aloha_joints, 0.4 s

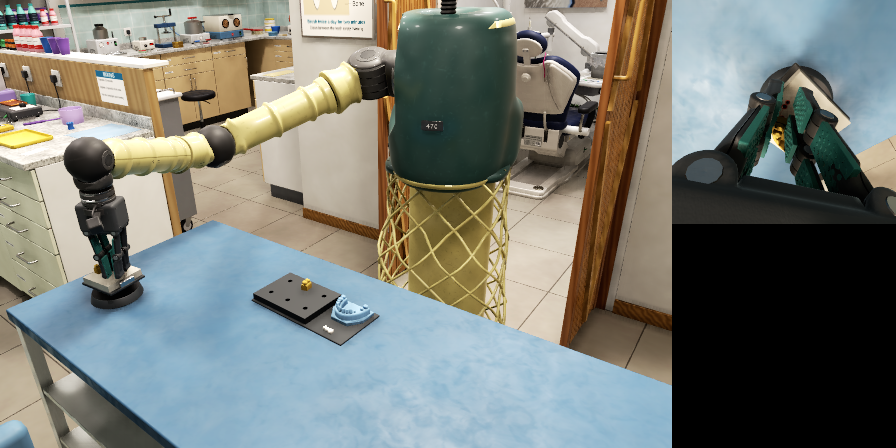R joints 66 41 135 63 60 106 173, 916 -494 89, -1 -1 -100, 31 -95 0, 14. Torso joints 682. Camera 1625 325 611, -83 -37 -42, -39 92 -4
[1.152, 0.723, 2.357, 1.106, 1.046, 1.854, 3.011, 0.12, 0.682]

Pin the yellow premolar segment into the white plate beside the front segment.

[1.140, 0.724, 2.353, 1.105, 1.046, 1.838, 3.011, 0.09, 0.682]
